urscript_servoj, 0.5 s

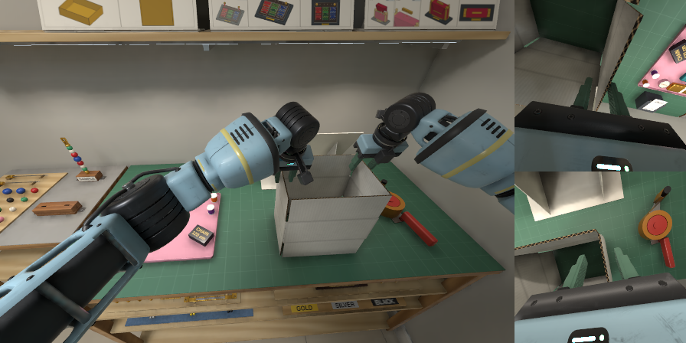R joints 89 51 -60 88 68 -90 -149, 590 -359 272, 34 -1 -94, 0 -100 1, 50. L joints 94 -12 -66 60 50 -97 63, 557 -108 262, 32 -2 -95, 0 100 -2, 30. Torso joints 489. Base. Camera 136 -5 625, 78 -4 -62, -6 -100 0
servoj([1.5450, 0.8822, -1.0441, 1.5304, 1.1831, -1.5760, -2.6045]) # right
rq_move(138) # right
servoj([1.6333, -0.2065, -1.1531, 1.0433, 0.8782, -1.6967, 1.1005]) # left
rq_move(186) # left
set_torso([0.489])
set_base([0.000, 0.000, 0.0000])

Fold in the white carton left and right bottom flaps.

servoj([1.5634, 0.7841, -1.0628, 1.5092, 1.1579, -1.6156, -2.5284]) # right
servoj([1.5905, -0.2070, -1.0157, 0.9958, 0.9397, -1.5350, 1.0647]) # left
set_base([0.000, 0.000, -0.0001])
